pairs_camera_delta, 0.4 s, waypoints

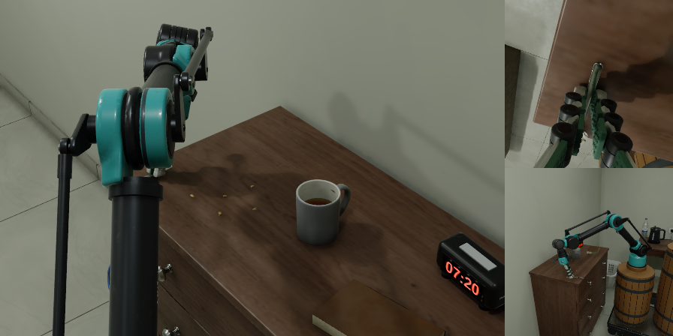R -194 -4 1670, -19 91 36, 73 38 -57, 7. Camera 988, -3 -81 -58

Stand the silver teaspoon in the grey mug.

position x=+75 y=-70 z=-104 rotation rx=+13.1 ry=+8.2 rz=-10.5 grip=-6
